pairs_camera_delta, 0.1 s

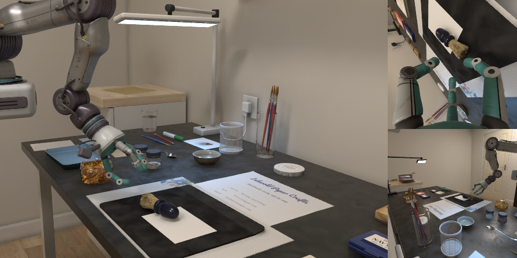R -133 100 947, 67 74 -8, -33 40 86, 46, tips 0 -32 123, 25 15 123, -25 14 123. Camera 397, 1 -97 -22

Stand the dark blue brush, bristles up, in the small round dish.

position x=+16 y=+22 z=-20 rotation rx=-2.3 ry=+2.5 rz=-3.4 grip=+4 thumb thumb_x=+0 thumb_y=+1 thumb_z=+0 index index_x=+3 index_y=+1 index_z=+1 middle middle_x=-2 middle_y=+2 middle_z=+1
